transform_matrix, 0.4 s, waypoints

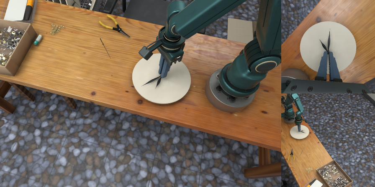R 227 10 766, 0 0 -100, 68 -73 0, 5. Camera 229 371 1293, 8 -45 -89, -97 -25 4
matrix: 0.733 0.681 0.000 0.227 0.681 -0.733 0.001 0.010 0.000 -0.001 -1.000 0.766; gripper: 0.005

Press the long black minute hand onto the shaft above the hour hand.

matrix: 0.721 0.693 0.000 0.227 0.693 -0.721 0.001 0.010 0.000 -0.001 -1.000 0.759; gripper: 0.008
